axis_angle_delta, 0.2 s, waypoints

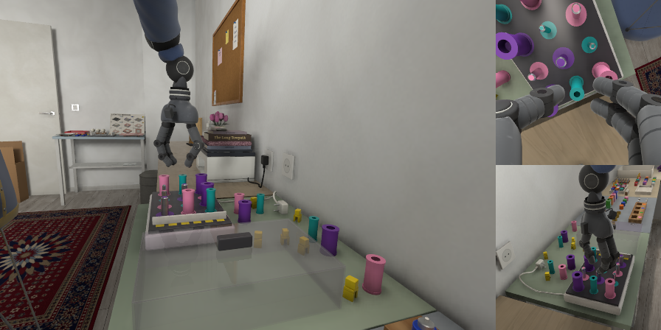R 615 64 161, -2 2 -100, -86 51 2, 34, tips 0 -29 176, 15 28 178, -15 27 178. Base. Camera 556 -750 301, 32 93 -18, 95 -32 4

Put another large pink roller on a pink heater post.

position: 5.1 -2.0 -0.5; rotation: -0.78 -0.63 0.00 0.6; gripper: 3.4; thumb: 0.0 -0.1 0.0; index: 0.0 0.0 0.0; middle: 0.0 0.0 0.0
base: 0.0 0.0 0.0
